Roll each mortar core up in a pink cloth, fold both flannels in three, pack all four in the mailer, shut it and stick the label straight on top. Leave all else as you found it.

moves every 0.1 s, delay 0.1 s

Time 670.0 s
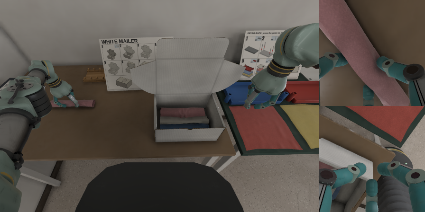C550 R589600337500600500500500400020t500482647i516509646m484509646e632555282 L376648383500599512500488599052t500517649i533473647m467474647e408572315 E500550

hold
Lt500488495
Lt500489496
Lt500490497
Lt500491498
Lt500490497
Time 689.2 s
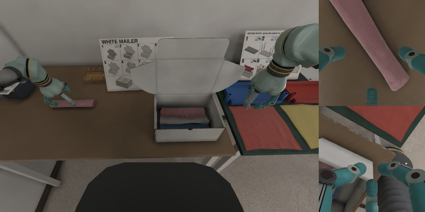C551 R588603333500600500500500400020t500482647i516509646m484509646e631558279 L375639373500598521500479598085t500551647i544475647m456475647e377563292 E500550

hold
hold
L500501501500499500500
L500504503
L500509507499498500500
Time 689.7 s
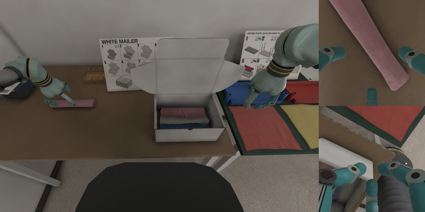C551 R588603333500600500500500400020t500482647i516509646m484509646e631558279 L375639373500598521500479598085t500551647i544475647m456475647e378563292 E500550

L500511509498498500500
L500514508497498500500
L500514505497498500500
L500513502
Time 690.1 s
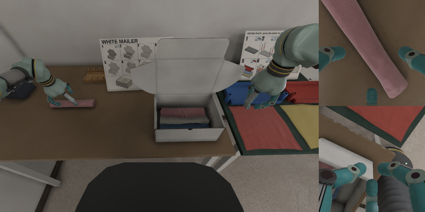C551 R588603333500600500500500400020t500482647i516509646m484509646e631558279 L375643376500598518498482598085t500551647i544475647m456475647e383566297 E500550

L501512500499499500500
L500511499499500500500
L501510499
L501510498499500500500
